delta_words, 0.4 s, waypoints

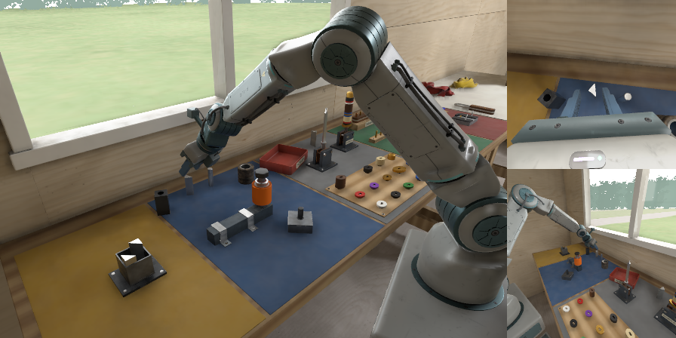R -187 435 845, -52 76 38, 60 0 80, 40. Base. Camera 1381, -1 46 89, 100 2 0

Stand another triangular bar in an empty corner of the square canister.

R left 15 down 30 away 12 ccw 1 B500500500
